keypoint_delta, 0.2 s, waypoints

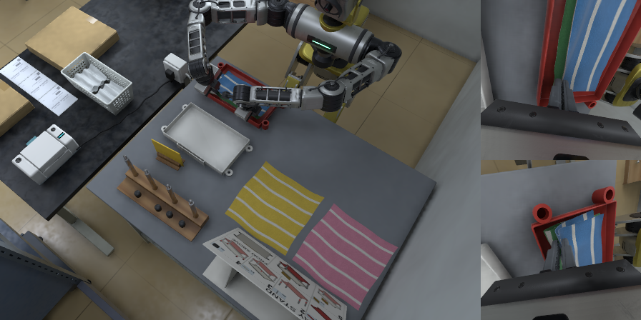R -107 1204 929, 22 93 30, 55 -37 75, 7. L 46 1204 815, 22 93 30, 56 -37 74, 2. Base. Camera 1236, -1 89 45, 100 1 0

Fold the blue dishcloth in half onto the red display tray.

R500500500492505489508494511 L499500499513492516491508487 B500500500
